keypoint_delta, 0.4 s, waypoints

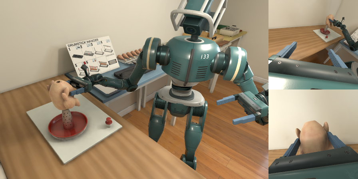R -313 452 711, -56 -15 -82, -83 -1 56, 93. L 385 419 541, -94 33 -9, -9 1 100, 110. Base. Camera 693, 2 52 85, 100 -4 0

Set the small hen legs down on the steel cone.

R500569506496480509511479499 L501500500 B500500500
